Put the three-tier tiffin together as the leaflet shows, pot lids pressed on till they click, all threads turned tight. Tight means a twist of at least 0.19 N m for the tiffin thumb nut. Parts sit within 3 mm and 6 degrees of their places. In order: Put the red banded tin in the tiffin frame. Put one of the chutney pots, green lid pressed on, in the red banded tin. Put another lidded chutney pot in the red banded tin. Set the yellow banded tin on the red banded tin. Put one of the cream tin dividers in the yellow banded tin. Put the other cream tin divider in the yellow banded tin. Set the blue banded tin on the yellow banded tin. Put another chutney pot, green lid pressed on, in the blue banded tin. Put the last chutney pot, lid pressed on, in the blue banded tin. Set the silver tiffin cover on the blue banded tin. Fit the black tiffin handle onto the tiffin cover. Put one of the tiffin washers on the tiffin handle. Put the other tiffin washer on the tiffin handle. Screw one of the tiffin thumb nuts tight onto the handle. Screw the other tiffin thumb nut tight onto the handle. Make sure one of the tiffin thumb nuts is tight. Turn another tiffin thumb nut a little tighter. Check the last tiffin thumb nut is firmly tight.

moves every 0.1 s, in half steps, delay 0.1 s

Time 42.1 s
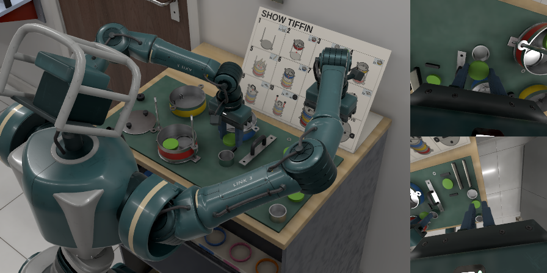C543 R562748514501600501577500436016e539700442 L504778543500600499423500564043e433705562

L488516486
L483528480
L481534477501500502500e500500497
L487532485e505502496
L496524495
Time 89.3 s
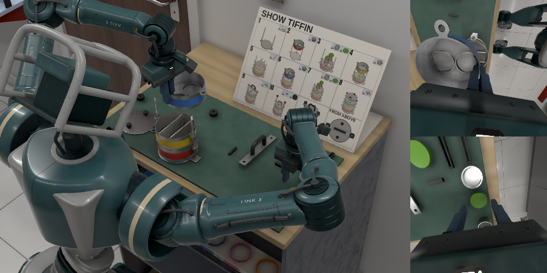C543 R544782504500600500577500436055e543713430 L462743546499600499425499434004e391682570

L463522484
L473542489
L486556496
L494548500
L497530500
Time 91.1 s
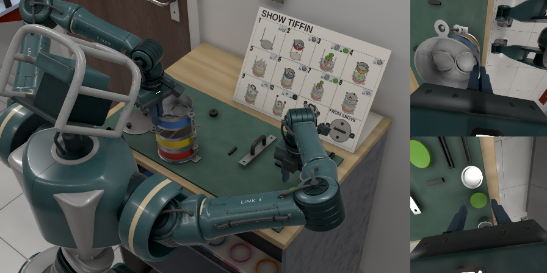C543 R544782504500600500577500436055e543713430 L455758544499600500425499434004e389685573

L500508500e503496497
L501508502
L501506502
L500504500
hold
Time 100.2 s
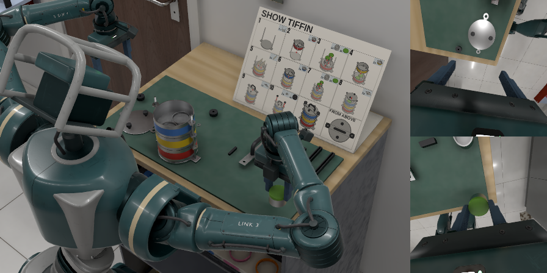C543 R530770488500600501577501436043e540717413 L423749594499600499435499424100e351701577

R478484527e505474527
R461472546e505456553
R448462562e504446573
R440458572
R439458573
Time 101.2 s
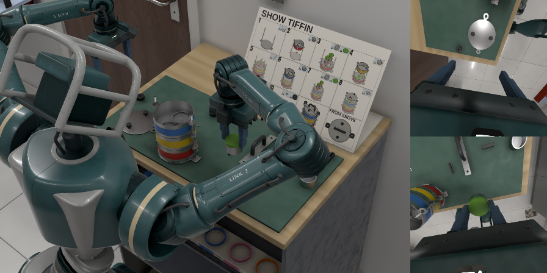C543 R500749523500600500577500436043e534693453 L423748594499600499435499424100e351701577

R439456573
R439458570
R443462566
R451474557
R459488548
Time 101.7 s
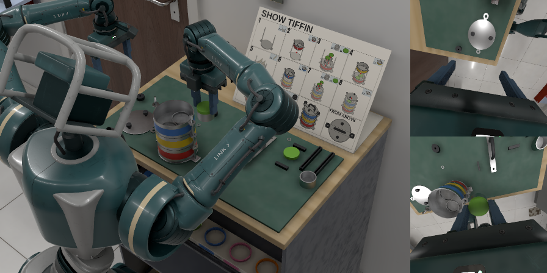C543 R485740540500600500577500436043e522687473 L423749595499600499435499424100e350701577

R464496544
R465500542
R467502541e463496539
R464504541
R464510541
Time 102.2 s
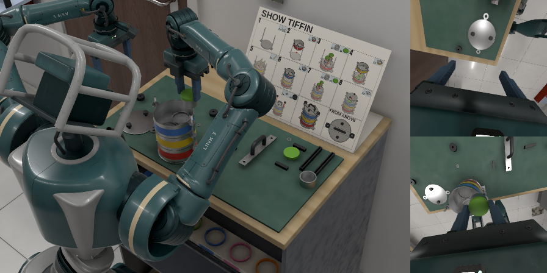C543 R476740551500600500577500436043e512687485 L423749594499600499435499424100e350701577

R467522538
R478542529
R486558520
R494552508
R498534501
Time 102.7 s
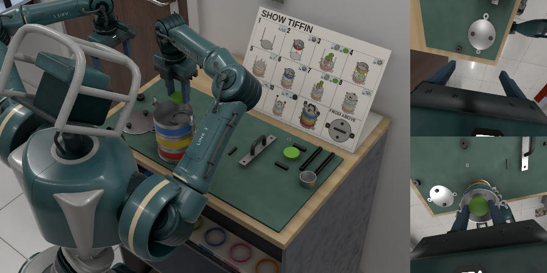C543 R470751557500600500577500436043e508692493 L423749595499600499435499424100e350701577

R500514500
hold
hold
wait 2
R500510500500498500500
R500520500
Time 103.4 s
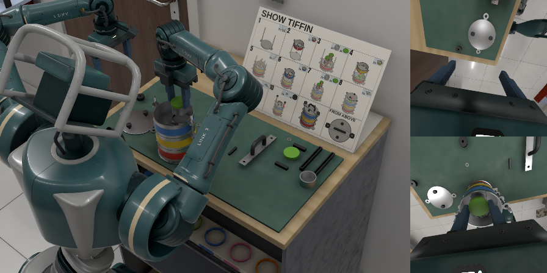C543 R470753557500600500577501436043e508693493 L423749594499600499435499424100e350701577

R500528500
R500530500
R500524500
R498516501
hold
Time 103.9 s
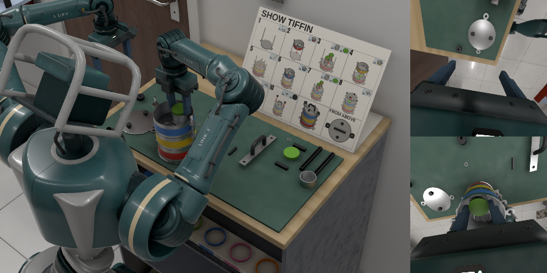C543 R470760557499600500578501437043e509695494 L423749594499600499435499424100e350701577

hold
R500502500500498500500
hold
hold
R500502500500500500510
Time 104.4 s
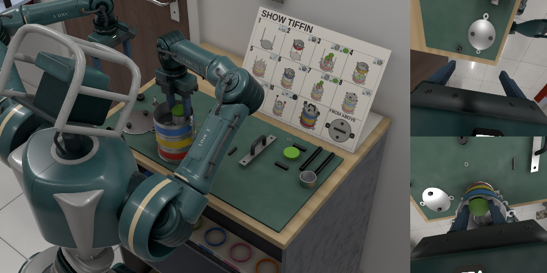C543 R470760558500600500578500437044e509695494 L423749594499600499435499424100e350701577

R500502500500500500506
R500500500
hold
hold
hold
R500484500
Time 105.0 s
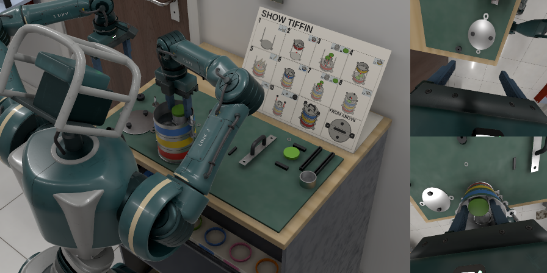C543 R469761557500600500578500438049e509695494 L423749594499600499435499424100e350701577

R502466499
R516452497
R536450493
R566472486
R590498479500500500506
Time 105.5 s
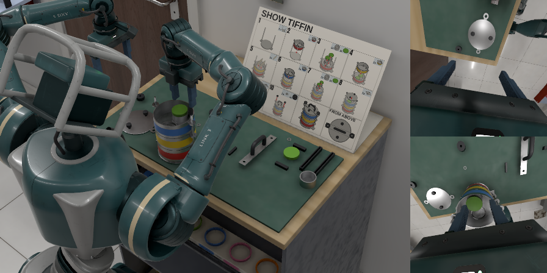C543 R478750556500600501578500438049e512692489 L423749594499600499435499424100e350701577

R600518479
R600528479
R595536480e543518464
R593542479499502498500
R593544479
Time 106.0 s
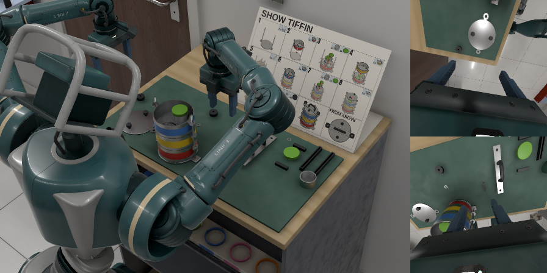C543 R507760550500600500578500437055e526697479 L423749594499600499435499424100e350701577

R595544480
R594544481
R594544481
R593546479
R590546479
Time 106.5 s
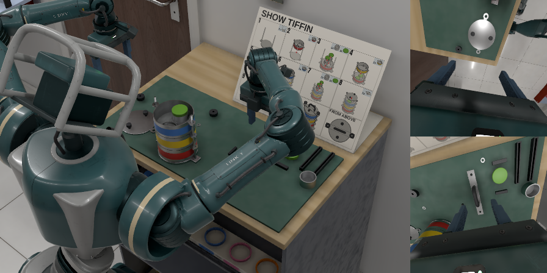C543 R533772545500600500578500437055e535706471 L423749594499600499435499424100e350701577

R578548484
R563548488500502500500
R542538491
R525524495
R509510498
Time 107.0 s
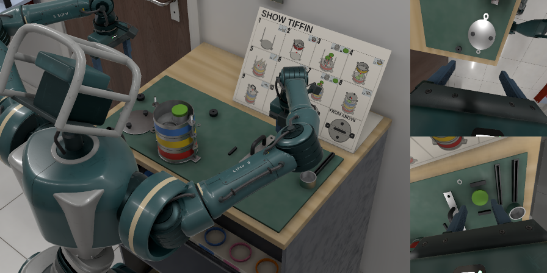C543 R545782542500600500577500436055e538714469 L423749594499600499435499424100e350701577

hold
R500500500
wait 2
R500508500
R500520500
R500534500
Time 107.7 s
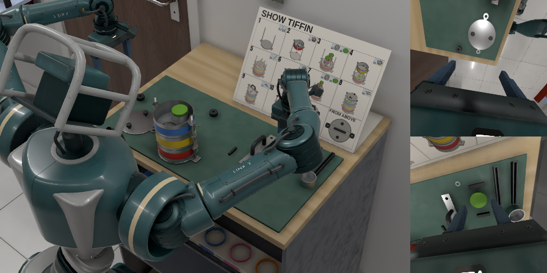C543 R545783542500600500577500436055e538715469 L423749594499600499435499424100e350701577

R501540502
R500534500
R500520500
R500510500
hold
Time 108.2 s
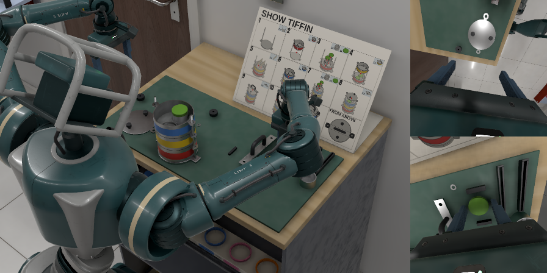C543 R545791542500600500577500436055e539718470 L423749594499600499435499424100e350701577

hold
R500498500500500500477
hold
R500500500
hold
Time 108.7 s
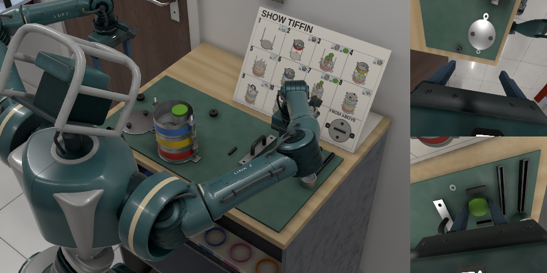C543 R545791542500600500577500436043e539718470 L423749594499600499435499424100e350701577

hold
hold
R500484500e497488497
R500466494e498478491
R503452466e507472462
R507450434e514466430
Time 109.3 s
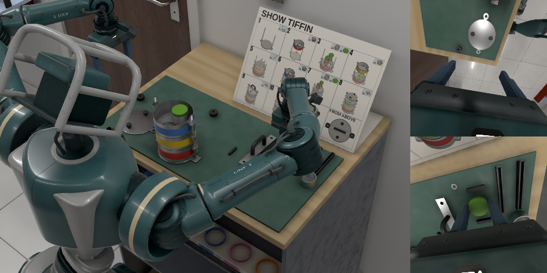C543 R546786541500600500577500436043e539714466 L423749595499600499435499424100e350701577

R510460413e518474409
R510474403
R509484409
R508488420
R506492442
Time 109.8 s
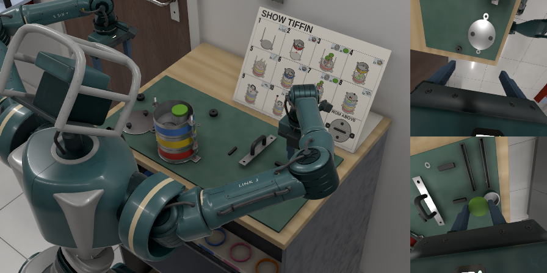C543 R548778518500600501577500436043e543711441 L423749594499600499435499424100e350701577

R504494465
R501498483
hold
hold
hold
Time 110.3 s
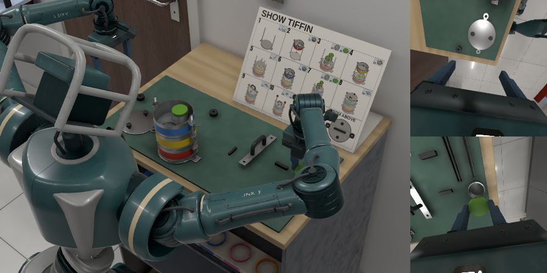C543 R549777511500600500577500436043e543711437 L423749594499600499435499424100e350701577

hold
R505508506
R512518514
R517528520
R518536521
R513532515
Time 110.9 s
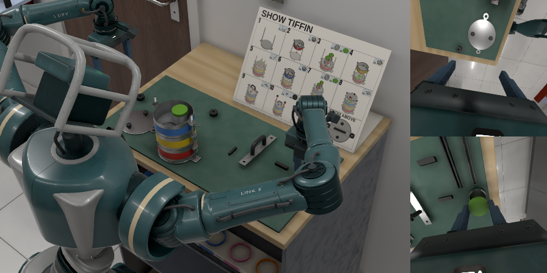C543 R553784515500600500577500436043e544713442 L423749594499600499435499424100e350701577

R505524506
R501520502
R500516500
R500520497
R500526497
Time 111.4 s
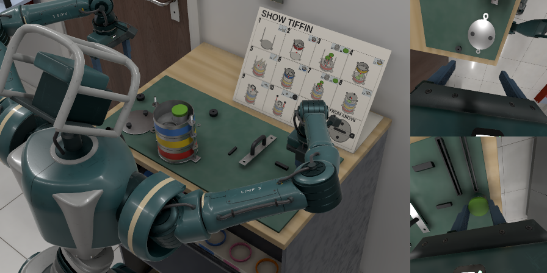C543 R553786516501600501577500436043e544715443 L422748594499600499435499424100e350701577

hold
hold
hold
R500496500
R500468500500500500500e495480497
R500436500
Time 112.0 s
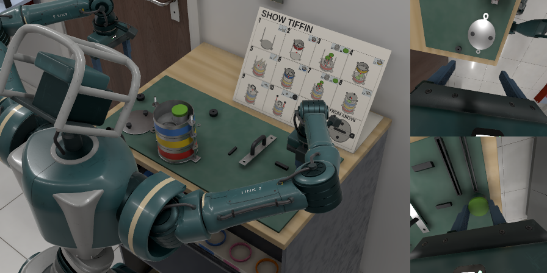C543 R553782516501600501577500436043e544713442 L423749595499600499435499424100e350702577

R497424497500500500500
R499442498
R500466500
R500484500
hold
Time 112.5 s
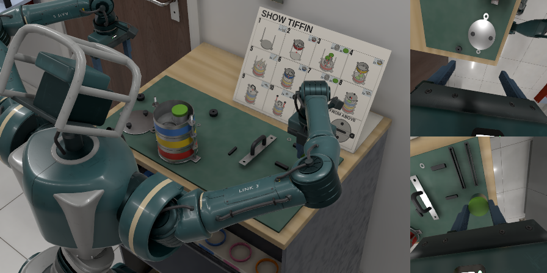C543 R553770515501600501577500436043e543709441 L423748594499600499435499424100e351701577

R500500500
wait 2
R485494504
R469486510
R446474520
R425464529
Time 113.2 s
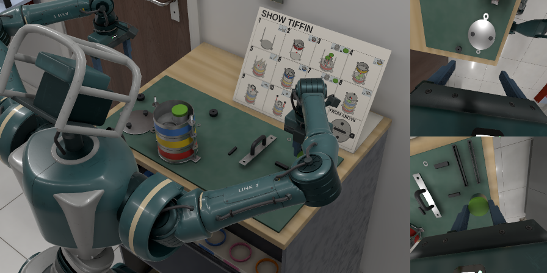C543 R548768517501600501577500436043e542707443 L423749594499600499435499424100e350701577

R415458533e485466531
R412458532e483464535
R411458534500498503500e481466537
R412460532
R412460532
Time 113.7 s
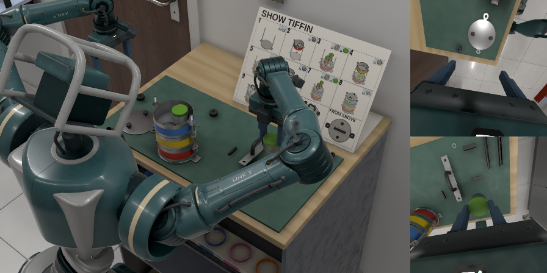C543 R522756526500600500578500437043e537698453 L423749594499600499435499424100e350701577

R411458534
R409458532
R409460532
R412460532e456464547
R412460532
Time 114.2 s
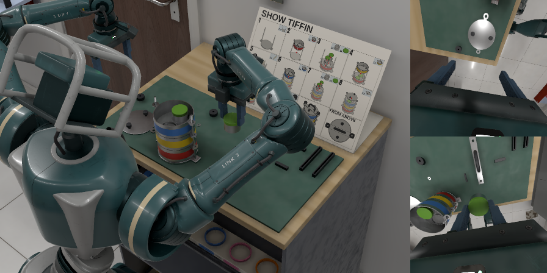C543 R500746534500600500578500437043e527689466 L423749594499600499435499424100e351701577

R411468534
R411478534
R420488529
R431496524
R443502522
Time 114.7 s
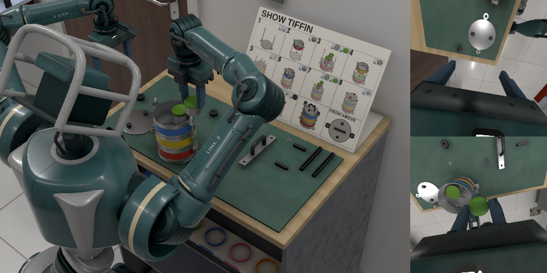C543 R477740542500600500578500437043e514684479 L423749595499600499435499424100e351701577

R449506520
R450512519
R455522517
R468544511
R482560507
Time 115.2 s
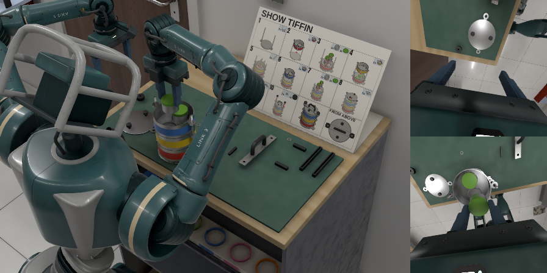C543 R462745547500600500577500437043e507685487 L423749594499600499435499424100e351701577

R491552502500498500500
R498532501
R500514500
hold
hold
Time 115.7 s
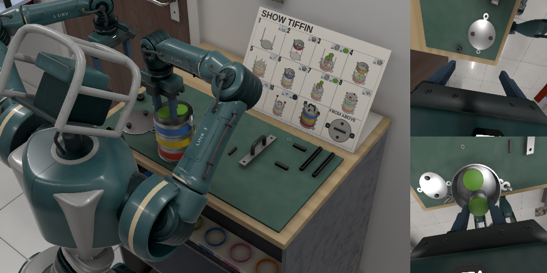C543 R461753547500600500578500437043e507687489 L423749594499600499435499424100e350701577

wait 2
R500508500e499496498
R500520500
R500528500
R502530499
R500524500
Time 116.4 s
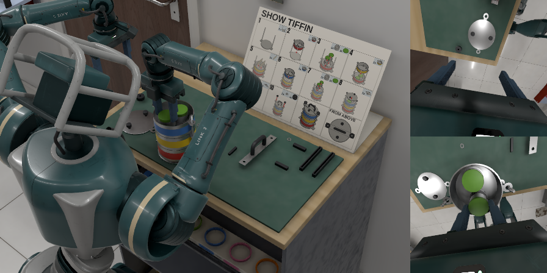C543 R461758547500600500578500437043e508688490 L423749594499600499435499424100e350701577

R500516500
hold
hold
hold
R500502500500500500510
R500502500500500500506
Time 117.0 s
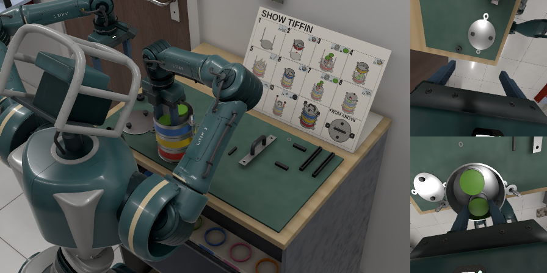C543 R461760547500600500578500437043e508689491 L423749594499600499435499424100e350701577

hold
R500500500
hold
hold
R500486500
R502468499 L502502499
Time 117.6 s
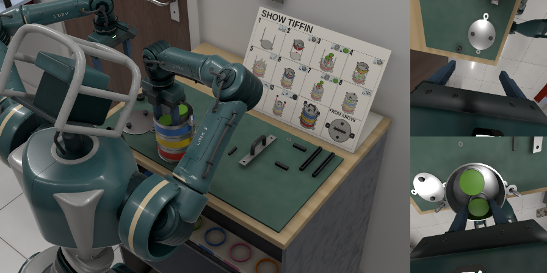C543 R461759547500600500578500437049e508689490 L423749594499600499435499424100e350701577

R506448498 L506512495
R514436498500500500477 L512526490
R529450497 L523548481
R540472495 L532566473500498500500
R549488493 L537576469e529504512
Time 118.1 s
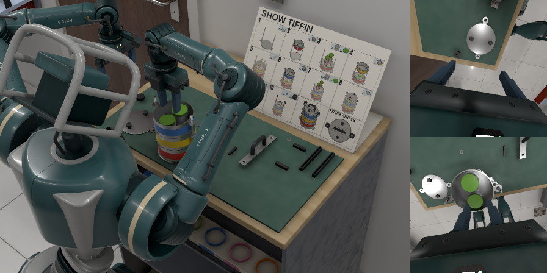C543 R467747547500600500578500438027e510685485 L427759590499600499435499424100e354703579

R552496493 L537578469e534502513
R552500493 L534570472e533506514
R553502495500502500500 L529560475e531516515
R564502493 L520542483499498498500e522520513
R579502488 L512524490e511518509
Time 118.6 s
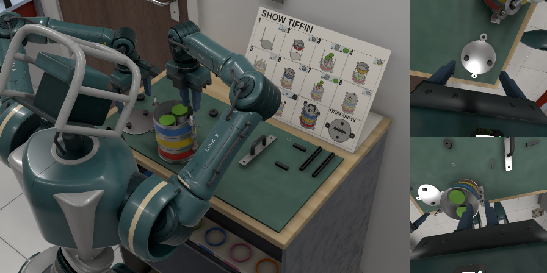C543 R485747545500600500578500437026e518687479 L436777583499600499436498423100e363706583

R589502488 L506510495
R596502487
R599502487
R599504487
R601504486500502500500e524514469
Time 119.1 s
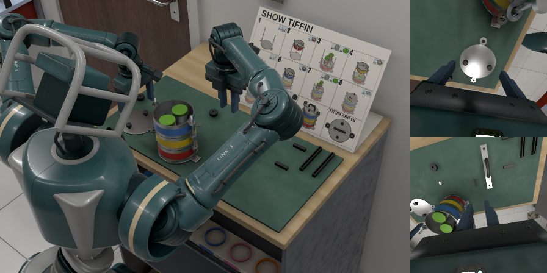C543 R509747542500600500578501437026e528693469 L436777583499600499436499423100e363707584

R599502487
R588502489
R573504491
R552502493
R530500495
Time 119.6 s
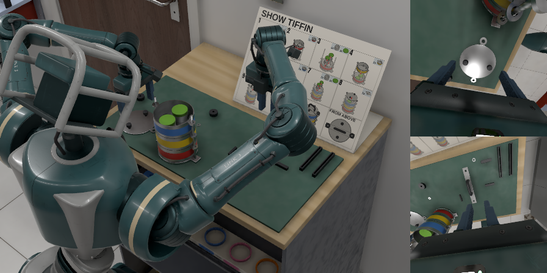C543 R531748539499600501577501436026e533697464 L436777583499600499436499423100e363707584

R514500498
hold
hold
hold
hold
L495514504
